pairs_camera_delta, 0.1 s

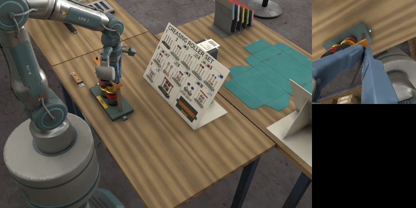R -162 -102 1360, 0 71 71, -20 70 -69, 4. Base. Camera 1111, 0 -70 -71

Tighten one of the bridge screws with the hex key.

position x=+0 y=-1 z=+1 rotation rx=+0.0 ry=+20.3 rz=+20.7 grip=-4 | base forward=+0 left=+0 turn_left=+0.0
